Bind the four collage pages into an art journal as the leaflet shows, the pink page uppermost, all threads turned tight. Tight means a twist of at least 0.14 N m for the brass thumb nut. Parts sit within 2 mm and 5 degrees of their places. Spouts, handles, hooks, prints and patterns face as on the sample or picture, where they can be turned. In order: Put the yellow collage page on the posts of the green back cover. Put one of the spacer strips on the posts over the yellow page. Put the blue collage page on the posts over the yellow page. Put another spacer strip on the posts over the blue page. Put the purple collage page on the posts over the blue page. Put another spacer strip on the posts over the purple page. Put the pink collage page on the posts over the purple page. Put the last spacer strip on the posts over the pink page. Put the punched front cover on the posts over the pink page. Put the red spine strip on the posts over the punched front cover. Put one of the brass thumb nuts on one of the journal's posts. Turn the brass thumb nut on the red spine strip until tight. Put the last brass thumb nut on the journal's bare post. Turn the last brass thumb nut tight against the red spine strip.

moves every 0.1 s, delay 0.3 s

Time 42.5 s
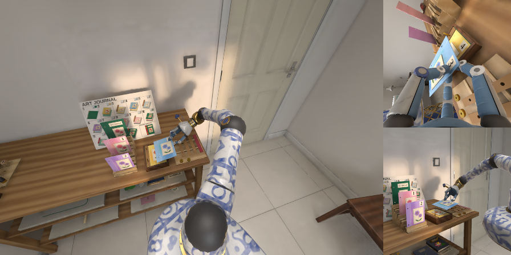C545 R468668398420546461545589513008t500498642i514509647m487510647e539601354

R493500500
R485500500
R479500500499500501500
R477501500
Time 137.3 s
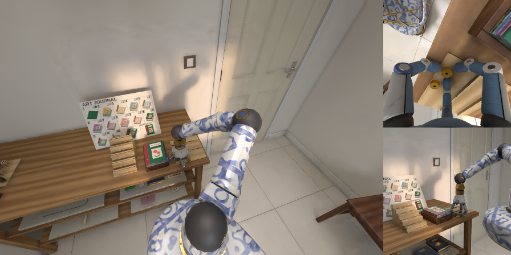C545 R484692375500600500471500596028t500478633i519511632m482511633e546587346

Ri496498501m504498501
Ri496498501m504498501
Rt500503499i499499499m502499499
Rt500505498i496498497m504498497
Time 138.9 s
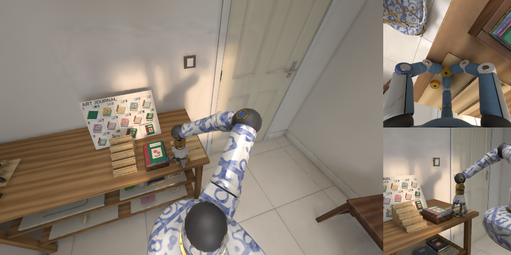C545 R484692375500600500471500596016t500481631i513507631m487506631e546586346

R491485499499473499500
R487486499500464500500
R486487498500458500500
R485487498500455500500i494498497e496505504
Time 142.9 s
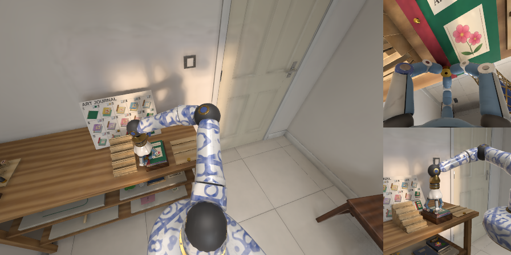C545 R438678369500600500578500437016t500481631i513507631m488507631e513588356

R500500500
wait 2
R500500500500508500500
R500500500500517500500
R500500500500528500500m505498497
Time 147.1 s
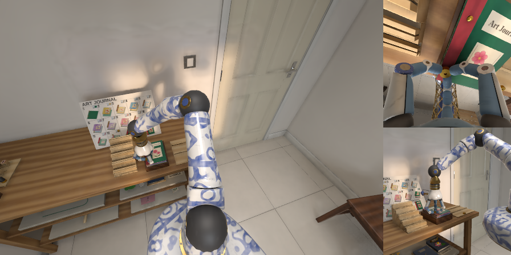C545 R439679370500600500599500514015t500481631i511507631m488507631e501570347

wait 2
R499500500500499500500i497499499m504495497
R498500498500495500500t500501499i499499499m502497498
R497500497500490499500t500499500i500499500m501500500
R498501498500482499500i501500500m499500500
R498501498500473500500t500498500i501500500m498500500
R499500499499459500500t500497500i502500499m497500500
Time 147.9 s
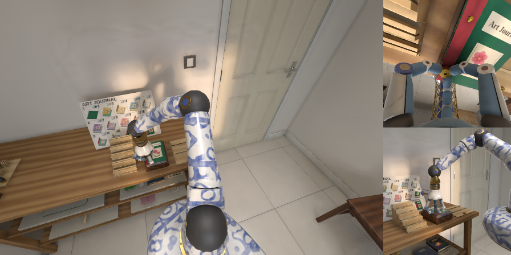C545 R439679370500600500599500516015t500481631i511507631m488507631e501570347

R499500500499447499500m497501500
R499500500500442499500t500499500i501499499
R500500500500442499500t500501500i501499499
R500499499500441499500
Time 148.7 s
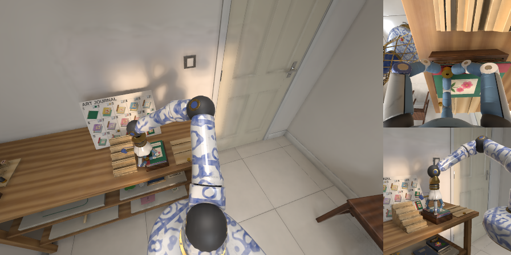C545 R438679369501600500516499599023t500478631i515509631m484509631e507578352

R500500500500441499500i501501501m499501500
R500500501500441499500t500500501i502502501m498501500
R500500500500441499500
R500499500500441500500e503506502
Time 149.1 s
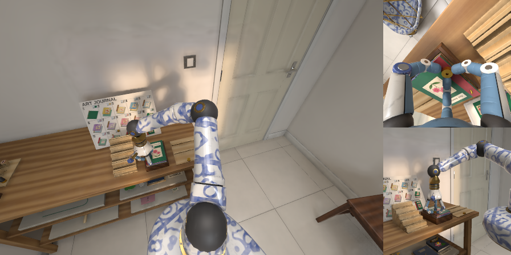C545 R438679369500600500435500576023t500479631i515509630m484509632e511584355

R500499500499441500500i502501501m499501501e501503501
R500500500500441499500
R500500500500442499500t500499501m499501501e498497499
R500499500500441499500
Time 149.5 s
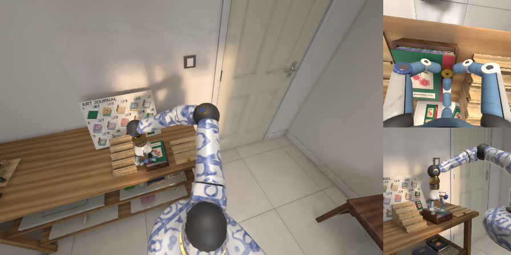C545 R438679370500600500400500501026t500479632i517511632m482510632e513588356

R500499500500441499500
R500500500500441499500e500499500
R500500500499441500500
R500499500499441500500e501501500
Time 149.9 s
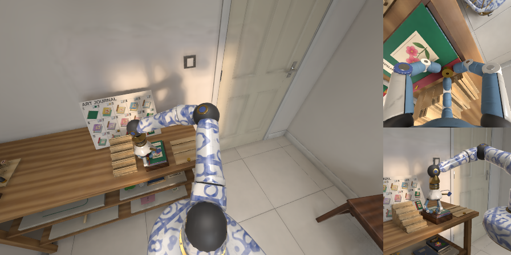C545 R438678370500600500435500424028t500478632i519511632m481511632e513588356

R500499501500441500500e499495498
R500499500500441499500
R500499500500445499500
R500500501500465500500
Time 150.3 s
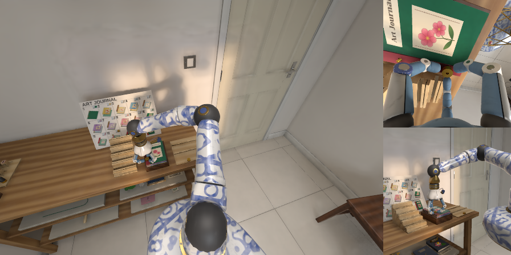C545 R438678370500600500514500401028t500478633i519511632m481511633e513589357

R500500500500486500500
hold
hold
R500499500500503500500t500503500i498498500m502499500
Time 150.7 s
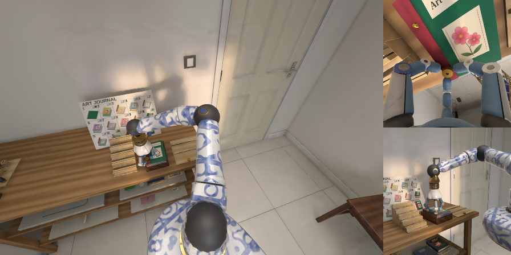C545 R438678370500600500576500435028t500478633i519511632m481511633e513590357

R500498500500506501500t500505500i496497500m504498500
R500499500500513501500t500505500
R501500500500522500500t500504500i496498500m504498500
R500500500500537500500t500504500i496498500m500499500
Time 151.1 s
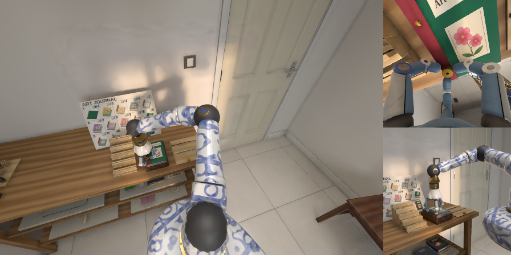C545 R438678370501600500577499436027t500478633i518511632m481511633e513590357

R500499500500551501500t500504500m499500500
R500500500501558501500t500500499i498499498m503498498
R500500499500559500500t500501497i494498495m507496495
R499500499500559500500t500504496i491497493m511494493
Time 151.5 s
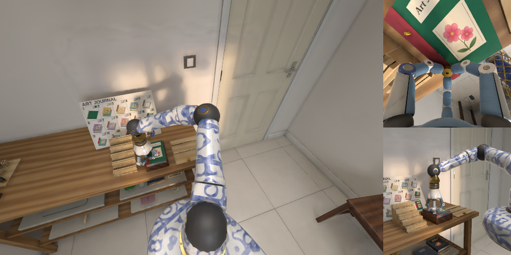C545 R438678370500600500551500414018t500484633i515508633m485509633e513588356

R499499500500559501500m509495494
R500499501500560501500t500504498i490498495m508496496
R500499501500560501500
R499499500500560500500e489483492
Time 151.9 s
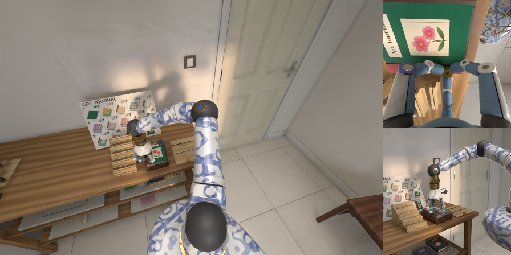C545 R438678370500600500469500405016t500485631i515506632m486508631e510583354

R499499500500559500500i490498494m508496495
R499499500500560501500
R500499501500560501500i489499494
R500499501500560501500e494493495
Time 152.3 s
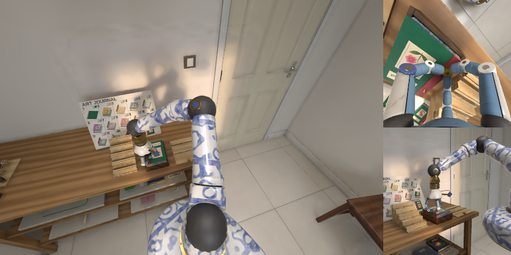C545 R438678370500600500407500462015t500485631i515506632m486508632e507577352

R500499501500560500500e499500499
R500500501500560500500e499500500
R500500501500560501500e500500500
R500500501501559501500e502501501
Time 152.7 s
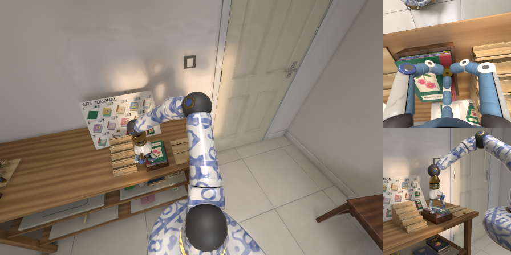C545 R438678370500600500412500547015t500485631i514506632m486508632e503572349

R500500501501560501500e502502501
R501499501500561501500e501501501
R501499501500560501500e501500500
R501500501500560501500e500500500
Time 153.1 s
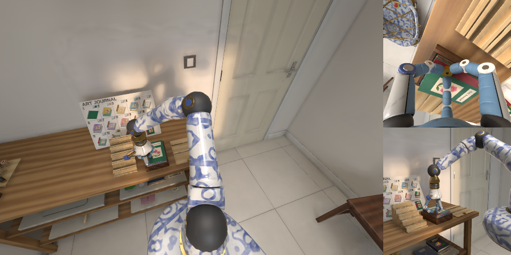C545 R438678370500600500479500598015t500485631i514506632m486508632e503572349

R501500501500560501500e500501501
R501500501500560500500
R501499500500556500500
R500499500500536500500
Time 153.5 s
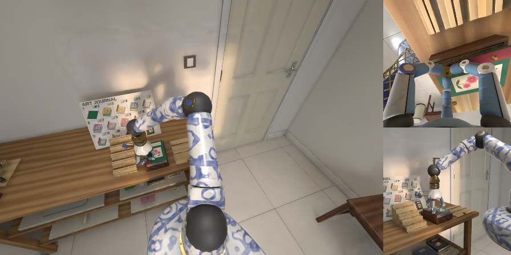C545 R438678370500600500561500579015t500485631i514507632m486508632e503572349

hold
R500499500500502500500
hold
Rt500502499i492499495m507498496
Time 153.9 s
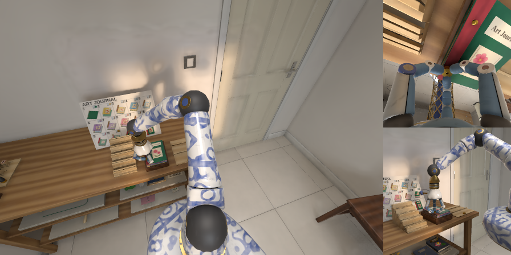C545 R438678370500600500599500517015t500485631i514507632m486508632e501570347

R501500500500496500500t500501500i497499499m502499499
R501500500500491500500t500499500i501500500m499500500
R501499500500483500500t500499500i501501500m499501500
R500500500500474500500t500498500i502501500m499501500
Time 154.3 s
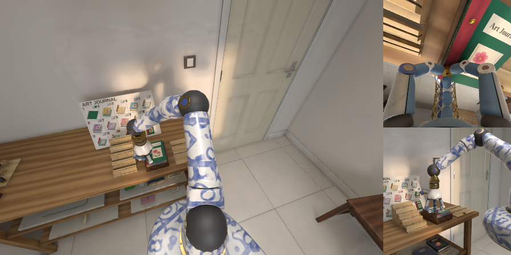C545 R438678370500600500599500516015t500485632i513507632m485508632e501570347

R500500499500460500500t500498500i502502500m498502500
R500500500500448499500t500496500i504502500m497503500
R500500500500442499500
R500500500500442500500i503502500
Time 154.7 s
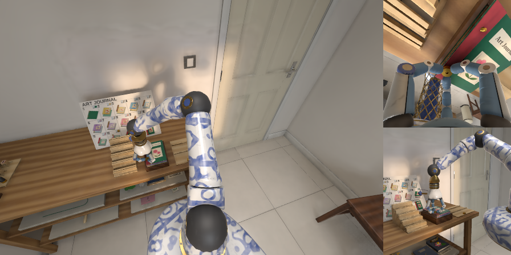C545 R438678370500600500589500545019t500483632i515508632m484508632e502571348

R500500500500441500500t500498500
R500500500500442499500
R500500500500442499500
R500500500500441499500
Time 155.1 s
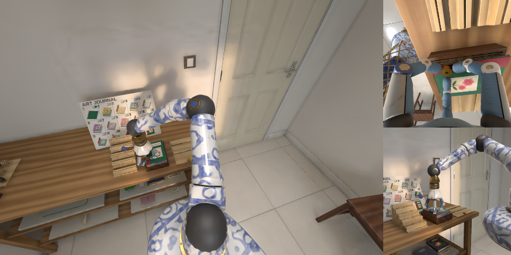C545 R438678370500600500526500597027t500479632i519510632m481511632e507576352

R500500499499441499500
R500500499499442499500e507516506
R500500500500441499500
R500500500500441500500
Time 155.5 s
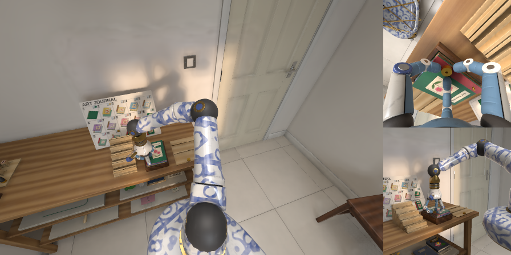C545 R438678370500600501444500583028t500478632i519510632m481511633e510582354

R500500500500441499500e501504501
R500500500500441499500e500500500
R500500500500441499500
R500500500500441499500e500499500
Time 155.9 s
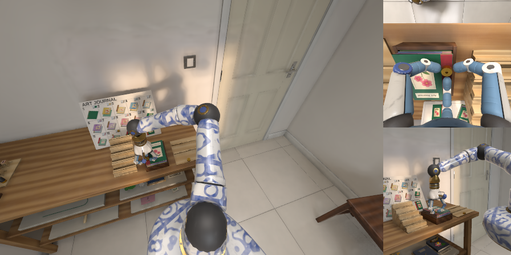C545 R438678370500600500401500512028t500478632i519511632m481511633e513588356

R500500500500442500500
R500500499500442500500e500500500
R500500500500441499500e498495498
R499499500500441499500
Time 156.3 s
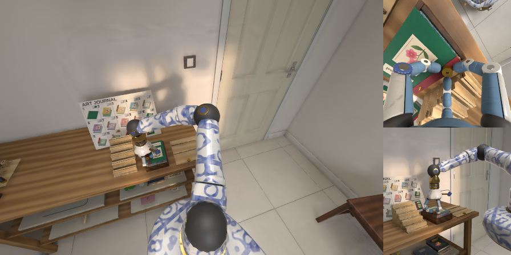C545 R438678370500600500427500432028t500478632i519511632m481511633e513589356

R500499500500441499500e500501500
R501500500500441499500e500499500
R500500499500441499500
R500500499500445500500
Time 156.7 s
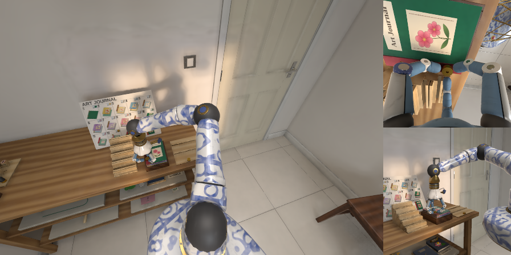C545 R438678370500600500504500400028t500478632i519511632m481511633e513588356

R500500500500464500500
hold
hold
hold
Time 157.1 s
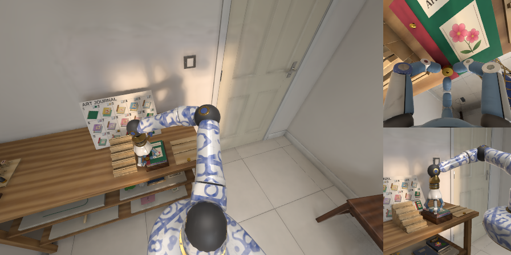C545 R438678370500600500575500433028t500478632i519511632m481511633e514590357

R501500501499502500500t500503500i498499500m502499500
R501500502499505500500t500505500i496498500m504498500
R501500501500513500500i496498500
R500500500501522500500t500504500i496498500m504498500
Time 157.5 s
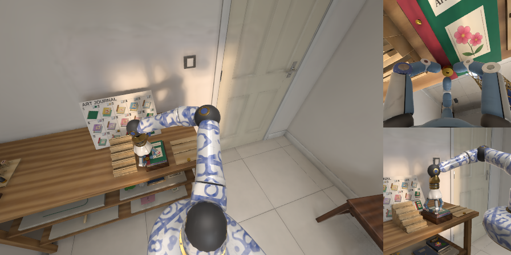C545 R438678370500600501577500437028t500478632i519511632m481511633e514590357

R500500500500537500500t500503500i496498500m504497500
R500499500500552501500t500503501i496498500m500499500
R500500501500559501500t500499500i498499499m502498499
R500500501500560500500t500502498i495498496m505496496
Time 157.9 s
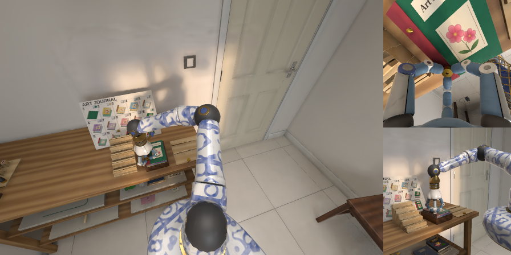C545 R438678370500600500560500420019t500484632i515508633m485510633e513590357

R500500500500559500500t500504496i492496494m509494493
R500499500500560501500t500505496i491497494m509494493
R500499500500561501500t500504497m508494494e491484493
R500499501500560500500
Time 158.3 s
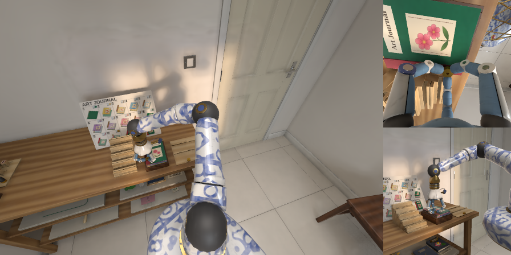C545 R438678370500600500480500402017t500484632i514507632m486509633e512585355

R499499501500559500500
R499499501500559501500
R499499501500560501500
R500499501500560500500t500504498
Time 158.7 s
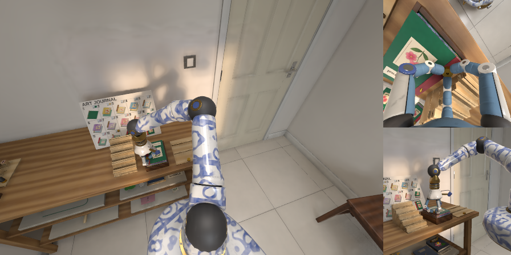C545 R439678370500600500412500453015t500485631i515507632m486508632e508579353

R500499501500560500500e493492495
R500500501501559501500e498497498
R500500502501560501500e500499499
R500500502500560501500e500501501
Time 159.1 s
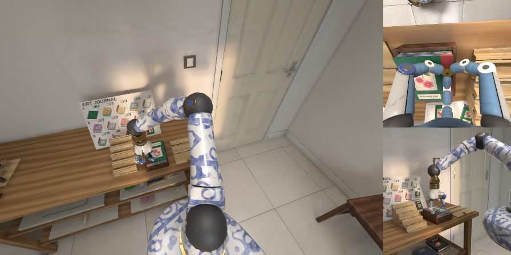C545 R439678370500600500407500537015t500485631i515506632m486508632e504573350

R500500502500560501500e500501501
R500500501500560501500i490499494m507496495e500500500
R500500501500560500500e501502501
R501500501500559500500e500500500
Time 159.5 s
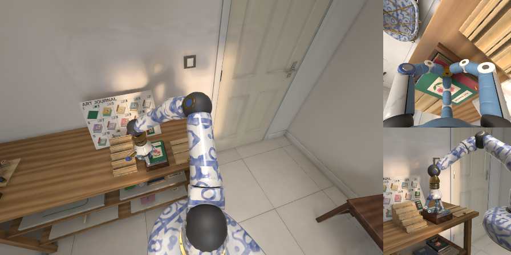C545 R438678370500600500469500595015t500484631i514506632m486507632e504572349

R501500501500560501500e500499499
R501499501500560501500e502501501
R501499501500560501500
R501500501500556500500
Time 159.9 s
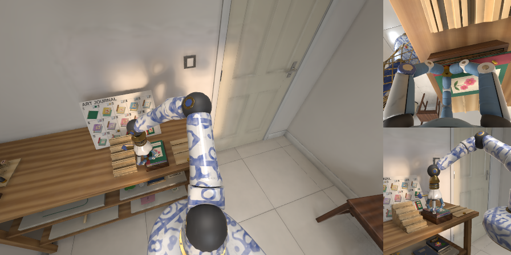C545 R438678370500600500552500585015t500484631i514506632m486507632e503572349

R501500501500536500500i492499496
hold
R501499500500502500500e502501501
Re502502501
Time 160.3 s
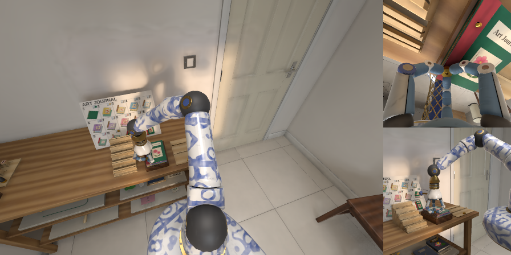C545 R439678370500600500598500520015t500484631i513506631m485508632e502571348

hold
Rt500504498i494499497m507497496
R501500501500496500500t500501499i498500499m502499499
R501500500500491500500t500499500i501500500m499500500
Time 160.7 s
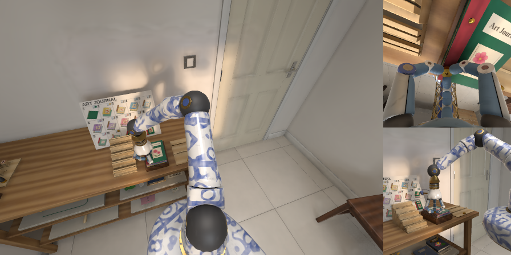C545 R438678370500600500599500515015t500484631i513506632m485508632e502570348

R501500500500482500500t500499500i501501500m499501500
R501500500500473500500t500498500i502501500m499501500
R500500500500460500500t500498500i502502500m499502500
R500500500500448500500t500497500i503502500m497502500
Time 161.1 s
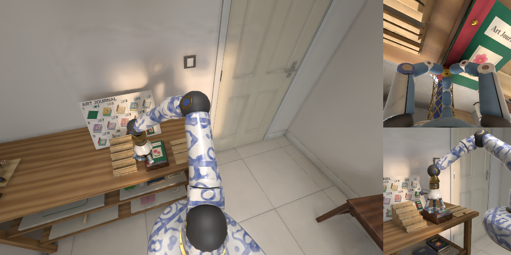C545 R438678370500600500597500523018t500483632i514506632m484508633e502571348

R500500500500443499500i504502500m498502500
R500500500500441499500t500498500i503502500
R500500500500441499500
R500500500500441500500i501502501
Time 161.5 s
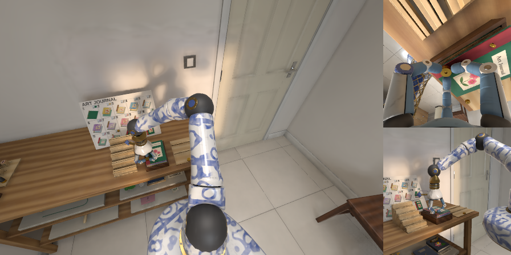C545 R439678370500600500564500577023t500480632i516508632m482510633e505574350

R500500500499442500500t500499501
R500500500500441499500
R500500500500441499500
R500500499500441499500
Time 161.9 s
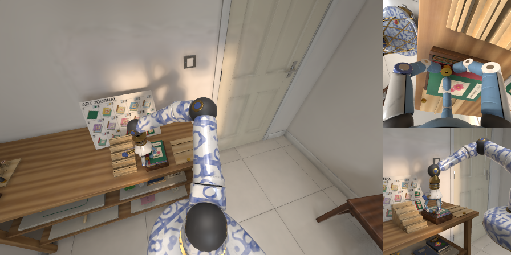C545 R438678370500600500484500599027t500479632i519510632m481511633e509580353

R500500500500441499500
R500500500500441499500
R500500500499441499500e502503501
R500500500499441499500
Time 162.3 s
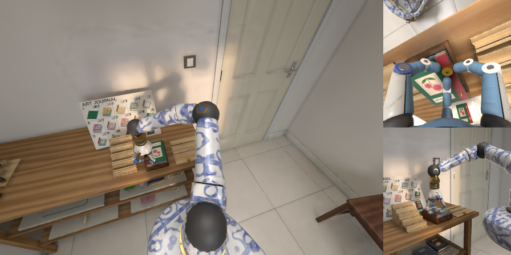C545 R438678370500600500415500552028t500478633i519511633m481511633e512585355

R500499500500442500500e500500500
R500500500500441500500e500498499
R500500500500441500500
R500500500500441499500e500500500
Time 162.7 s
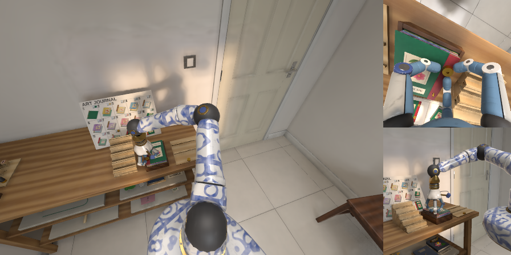C545 R438678370500600500405500469028t500478633i519511633m481511633e513588356

R500499500500442499500e499496499
R500499499500440500500
R500500500500441500500e499497499
R500500500500441499500
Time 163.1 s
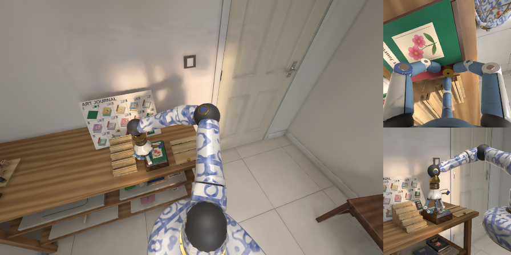C545 R438678370500600500461500408028t500478633i519511633m481511633e513588356

R499499500500441499500
R500500500500444500500
R501500500500464500500
hold
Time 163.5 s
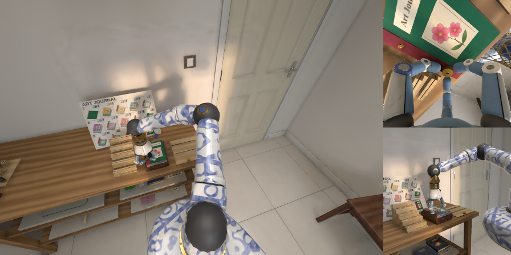C545 R438678370501600500544500410028t500478633i519511633m481511633e513588356

R499500500500498500500
hold
R500500500
R500500500500501500500t500503500i498498500m503499500
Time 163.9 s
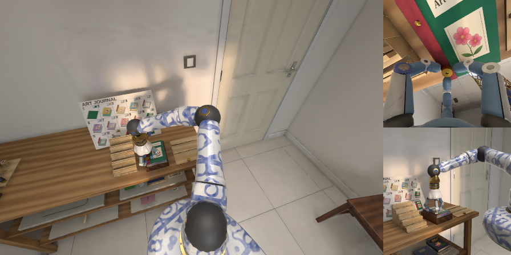C545 R438678370500600500577500437028t500478633i519511633m481511633e514591357

R501500500500502500500t500506500i496497500m505498500
R501500500500505500500i496497500m504497500
R500499500500513500500t500504500i495498500m504497500e495487496
R500499500500522500500t500504500i495498500m500500499e492481494
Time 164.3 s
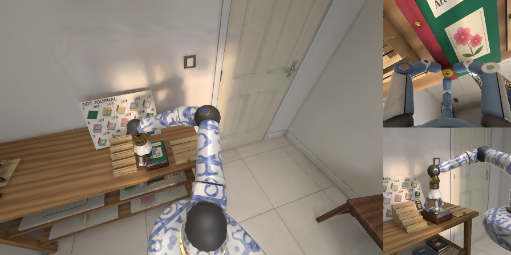C545 R438678370500600500577500436025t500479633i518510633m482510633e514591357

R500499500500538500500t500500499i498499499m502499498
R500500500500552501500t500501497i496498496m505496496
R500500500500558501500t500503497i494497495m508494495
R500500500500560501500t500504497i493497495m508494495
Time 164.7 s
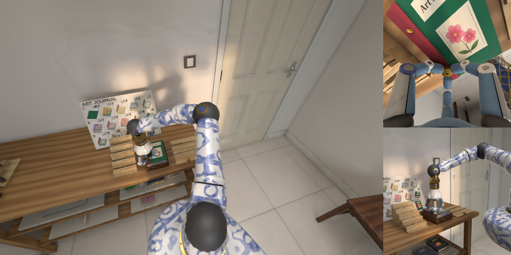C545 R438678370500600500559500420017t500484633i514508633m485510633e512586356

R499499501500560500500i492497495m509494494
R500499501500560500500t500504498
R499499501500560500500
R500499501500560500500
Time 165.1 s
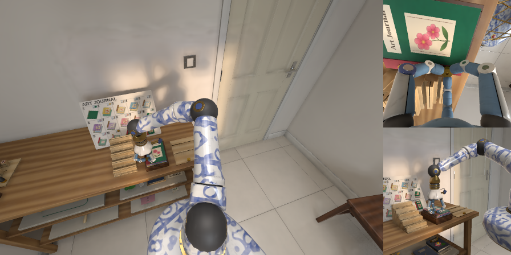C545 R439678370500600500479500402015t500485631i514507632m486509632e510581354

R500499501501559501500
R500500501501560501500
R499499502500561501500e492491495
R499499502500559501500e498499500
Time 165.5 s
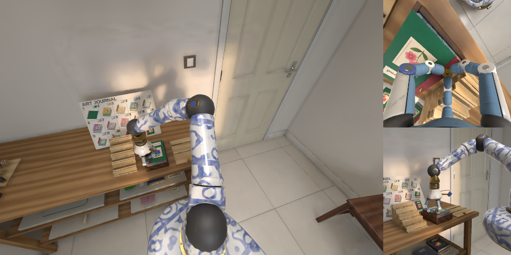C545 R439678370500600500412500452015t500485631i514506632m487509632e506576351

R500500502500559501500
R500501502500560501500e500501500
R500500502500560500500e503504502
R501500501500560501500
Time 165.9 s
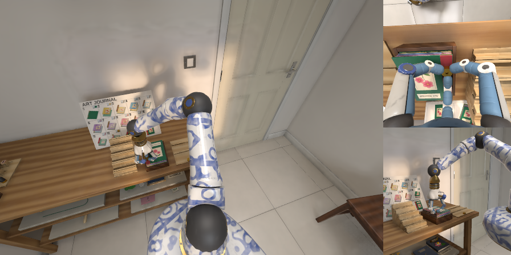C545 R438678370500600500407500537015t500485631i515506632m487509632e503572349

R501499501500560501500e501499500
R500499501500560501500e503503502
R500500501500559501500e501501501
R500500501500560501500e500500500
